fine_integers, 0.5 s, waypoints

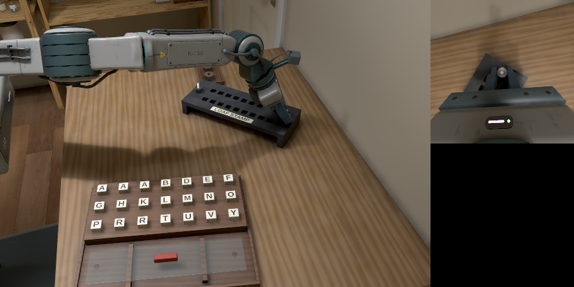R 844 -196 63, 48 -12 -87, -24 -97 0, 22. Camera 448 -896 697, 21 70 -68, 95 -31 -2
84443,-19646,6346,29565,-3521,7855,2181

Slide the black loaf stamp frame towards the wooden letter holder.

75248,-23446,6856,29567,-3455,7875,1260
